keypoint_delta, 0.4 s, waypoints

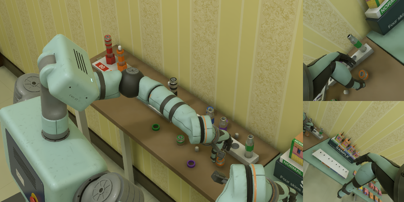R 208 908 632, 0 100 0, 82 0 57, 81, tips 13 -10 103, 18 89 104, 3 90 105. L 155 1184 1045, -1 100 0, -64 0 -77, 53, tips 13 -6 105, 20 -72 105, 6 -72 105. Base. Camera 1237, -3 67 74, 100 5 0

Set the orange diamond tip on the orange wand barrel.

R500500501500500499500500499 L500514500513500516487500484t500488500i500512500m500512500 B500500500
